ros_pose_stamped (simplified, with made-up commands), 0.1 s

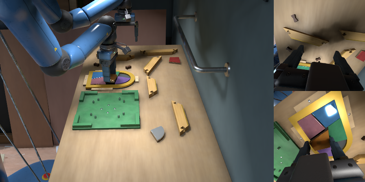R 427 130 43, 0 0 -100, 57 82 0, 61. L 567 351 111, 0 0 -100, 95 -30 0, 94. Base. Camera 168 -1032 668, 27 82 -51, 95 -32 -1
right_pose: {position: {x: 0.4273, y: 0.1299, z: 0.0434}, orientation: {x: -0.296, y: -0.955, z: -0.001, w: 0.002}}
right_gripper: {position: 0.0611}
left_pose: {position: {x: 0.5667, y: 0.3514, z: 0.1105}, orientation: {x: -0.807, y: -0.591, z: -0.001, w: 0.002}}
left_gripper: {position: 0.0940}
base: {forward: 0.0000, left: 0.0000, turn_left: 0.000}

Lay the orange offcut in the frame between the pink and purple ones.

right_pose: {position: {x: 0.4269, y: 0.1302, z: 0.0399}, orientation: {x: -0.296, y: -0.955, z: -0.001, w: 0.002}}
right_gripper: {position: 0.0534}
left_pose: {position: {x: 0.5666, y: 0.3515, z: 0.1105}, orientation: {x: -0.807, y: -0.591, z: -0.001, w: 0.002}}
base: {forward: 0.0000, left: -0.0001, turn_left: 0.000}
